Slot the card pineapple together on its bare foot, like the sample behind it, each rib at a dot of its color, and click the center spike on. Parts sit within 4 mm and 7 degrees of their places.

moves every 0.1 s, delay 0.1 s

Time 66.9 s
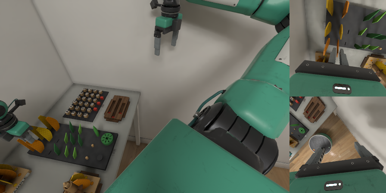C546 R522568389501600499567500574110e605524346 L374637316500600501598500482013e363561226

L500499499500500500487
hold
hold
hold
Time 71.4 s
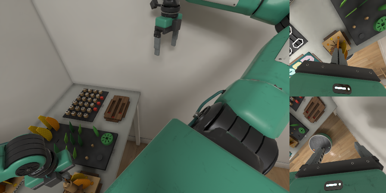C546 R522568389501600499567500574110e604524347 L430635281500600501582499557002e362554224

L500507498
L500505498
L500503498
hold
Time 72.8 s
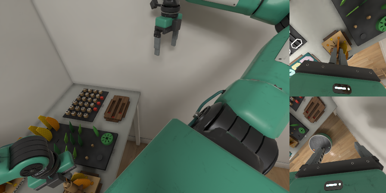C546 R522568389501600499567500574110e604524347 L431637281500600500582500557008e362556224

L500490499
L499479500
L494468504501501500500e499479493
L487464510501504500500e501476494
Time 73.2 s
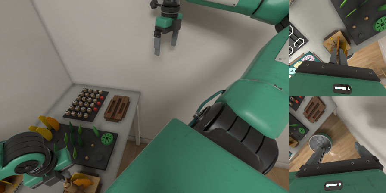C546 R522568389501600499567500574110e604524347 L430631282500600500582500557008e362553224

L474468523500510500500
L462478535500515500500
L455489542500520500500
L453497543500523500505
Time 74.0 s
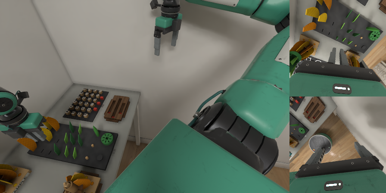C546 R522568389501600499567500574110e605524347 L396621313501600500600499506013e363549226

L457515538501517501500e512517527
L463517533501513501500e513518527
L475515523501507501500e511515521
L487512512e507511512
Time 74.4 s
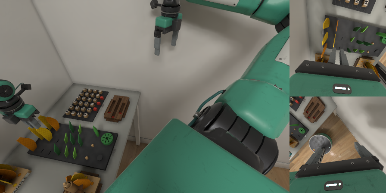C546 R522568389501600499567500574110e605524346 L379627329501600500599499483013e368555236

L495506504e504507507
Le502502503
hold
hold
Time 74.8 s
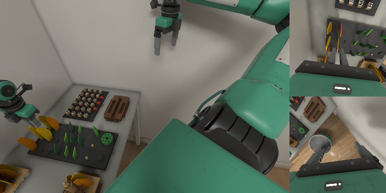C546 R522568389501600499567500574110e605524346 L377629331500600500598500482013e370558239

L500507499
L501514499
L501516499
L500514498
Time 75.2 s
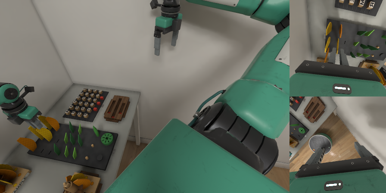C546 R522568389501600499567500574110e605524346 L377633331500600500598500482013e370560239

L500511498
L500506499
L501502499
hold
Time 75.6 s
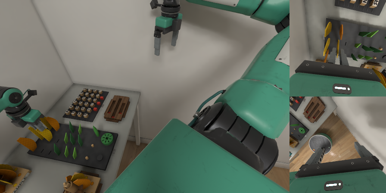C546 R522568389501600499567500574110e605524346 L377638331500600500598500482013e370563240

hold
L500499498500500500487
hold
hold
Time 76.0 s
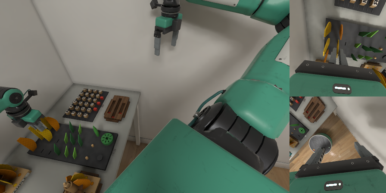C546 R522568389501600499567500574110e605524346 L377638331500600500598500482002e370563240

hold
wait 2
L500490499
L501480498e499488501
L503467494500496500500e498480497
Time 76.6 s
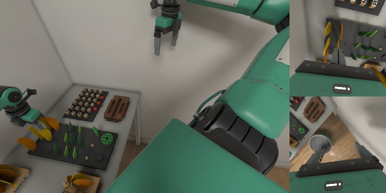C546 R522568389501600499567500574110e605524346 L377635331500600500598500482002e370562240

L507459488500490500500e495478491
L518460475500480499500e490477480
L527470462500470499500e487478472
L532483454500461500500e487483470
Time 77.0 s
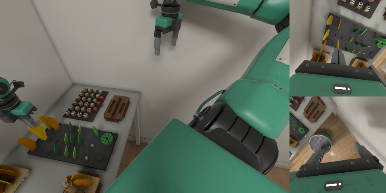C546 R522568389501600499567500574110e605524346 L383620324500600501600500505002e367552234

L535495451499456500500e489489472
L536504451499455499500e491493475
L535508453499455499500e492496477
L536512453500455499500e493498479
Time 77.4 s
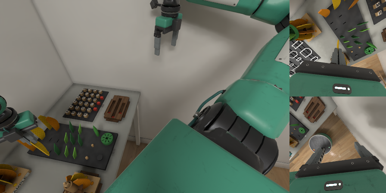C546 R522568389501600499567500574110e604524347 L398618304499600501577500564002e362546221

L537516453500457499500
L538518454500464499500
L536519458499472499500
L531518469499483500500
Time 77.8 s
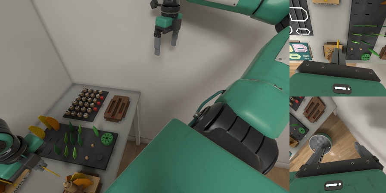C546 R522568389501600499567500574110e604524347 L414625285500600501528499596002e359546213

L524515481e501506508
L516509490
L510505495
L505502497
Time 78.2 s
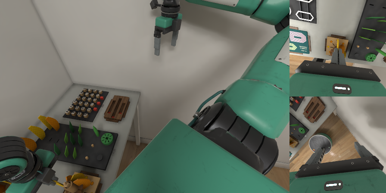C546 R522568389501600499567500574110e604524347 L423631277500600500519500598002e359549215

hold
hold
hold
L500500499
L501501499
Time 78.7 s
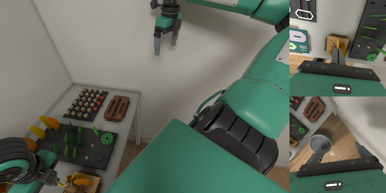C546 R522568389501600499567500574110e604524347 L424632277500600500519500598002e360550216

L503503499
L504503499
L505502498
L506501497
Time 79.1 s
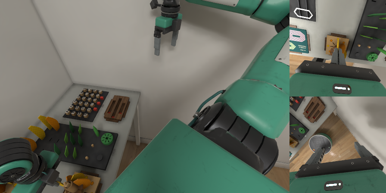C546 R522568389501600499567500574110e604524347 L425633277500600500519500598002e360550217

L506501497
L505500498
hold
hold
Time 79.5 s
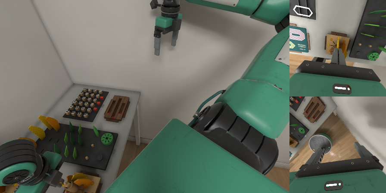C546 R522568389501600499567500574110e604524347 L427633277499600500519500598002e360551219

L500500499501499499500
hold
hold
hold
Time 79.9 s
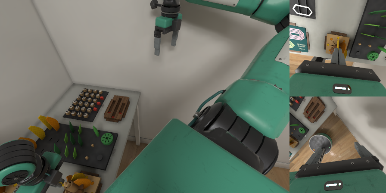C546 R522568389501600499567500574110e604524347 L427634277500600501518499598002e360551218

L501499499
L502500498
L502501498
L501504498
L501505499
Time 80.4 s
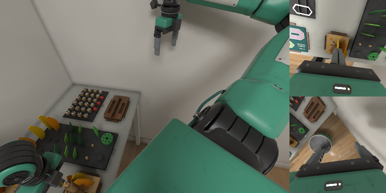C546 R522568389501600499567500574110e604524347 L428634277500600501518499598002e360551219

L500506499
L500506499
L500506499
L501506499
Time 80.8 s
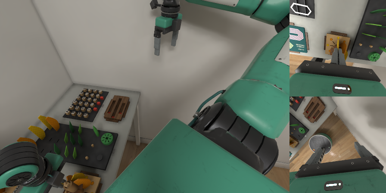C546 R522568389501600499567500574110e604524347 L428636277500600501518499598002e360553219

L501504499
hold
L500501498
hold
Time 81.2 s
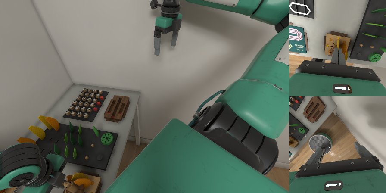C546 R522568389501600499567500574110e604524347 L428638277500600501518499598002e360554219

hold
L500500499500500500509
L500500499500500500510
L500500499500500500507
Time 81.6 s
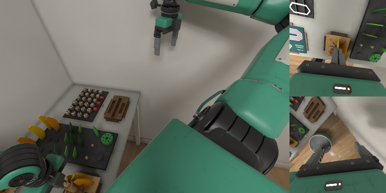C546 R522568389501600499567500574110e604524347 L428638277500600501518499598011e360554219

hold
hold
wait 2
L500490498
L500479499500501500500e500485497
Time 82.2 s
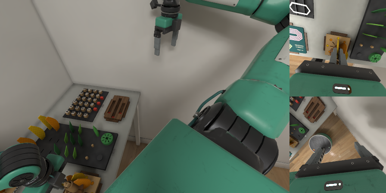C546 R522568389501600499567500574110e604524347 L428638277500600501518499598008e360554219

L496469505500502500500e501479497
L491465513500504500500e502479498
L481469527500513500500e503484502
L471478540500524500500e504492507
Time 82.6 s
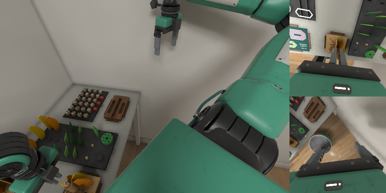C546 R522568389501600499567500574110e604524347 L426626280500600501521499598008e361546218

L466487548500532500500e504499512
L465493551501537500505e506504518
L465499550501541500500e508508523
L465502550501543501500
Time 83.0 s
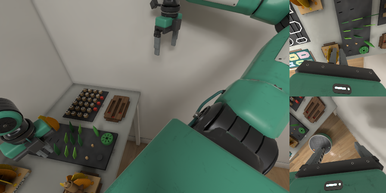C546 R522568389501600499567500574110e604524347 L412619300500600500561499579013e363545223

L465505550501543501500
L465507550501542501500
L465510549501539500500e517516533
L466511549501535501500e522515538
